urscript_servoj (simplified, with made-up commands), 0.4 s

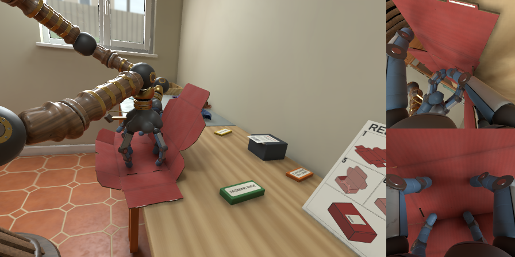R joints 32 30 -73 100 29 -104 9, 604 -35 22, 5 3 -100, 78 63 6, 109, tips 0 -67 177, 68 0 178, 0 61 180, -66 1 178. L joints 46 61 -101 68 117 -80 -112, 620 163 40, -41 -65 -64, 41 50 -76, 15, tips 0 0 178, 112 5 179, 0 -34 132, -102 -6 176. Torso joints 405. Base. Camera 495 -755 380, 35 88 -31, 94 -34 10
right: servoj([0.5576, 0.5174, -1.2670, 1.7376, 0.4975, -1.8073, 0.1485])
right: rq_move(113)
right: set_thumb([0.000, -0.067, 0.177])
right: set_index([0.068, 0.000, 0.178])
right: set_middle([0.000, 0.061, 0.180])
right: set_ring([-0.066, 0.001, 0.178])
left: servoj([0.8053, 1.0682, -1.7633, 1.1794, 2.0362, -1.3992, -1.9600])
left: rq_move(236)
left: set_thumb([0.000, 0.000, 0.178])
left: set_index([0.112, 0.005, 0.179])
left: set_middle([0.000, -0.034, 0.132])
left: set_ring([-0.102, -0.006, 0.176])
set_torso([0.405])
set_base([0.000, 0.000, 0.0000])

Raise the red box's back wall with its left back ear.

right: servoj([0.5937, 0.4898, -1.2857, 1.7433, 0.4778, -1.7641, 0.1241])
right: rq_move(112)
right: set_thumb([0.000, -0.068, 0.178])
right: set_index([0.069, 0.000, 0.178])
right: set_middle([0.000, 0.060, 0.181])
right: set_ring([-0.068, 0.000, 0.179])
left: servoj([0.8503, 1.0614, -1.7795, 1.2363, 2.0262, -1.3597, -1.9228])
left: set_thumb([0.000, -0.001, 0.178])
left: set_index([0.112, 0.006, 0.179])
left: set_middle([0.000, -0.034, 0.133])
left: set_ring([-0.091, 0.005, 0.181])
set_base([0.000, 0.000, 0.0002])
